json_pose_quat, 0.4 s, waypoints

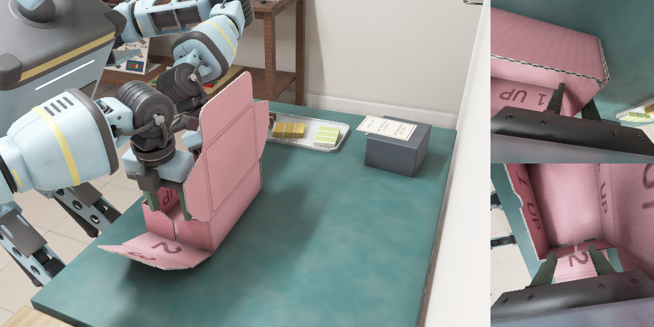R 515 -143 80, -1 13 -99, 100 2 -1, 61. L 528 58 42, 48 3 -88, -2 100 2, 29. Base. Camera 942 -665 583, -39 75 -54, 90 43 -5
{"right": {"position": [0.515, -0.143, 0.080], "rotation": [0.049, -0.697, -0.714, -0.041], "gripper": 0.061}, "left": {"position": [0.528, 0.058, 0.042], "rotation": [0.246, -0.007, 0.969, 0.012], "gripper": 0.029}, "base": [0.000, 0.000, 0.000]}

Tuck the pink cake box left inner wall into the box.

{"right": {"position": [0.515, -0.143, 0.070], "rotation": [0.047, -0.698, -0.714, -0.041]}, "left": {"position": [0.529, 0.068, 0.041], "rotation": [0.245, 0.001, 0.969, 0.011], "gripper": 0.012}}
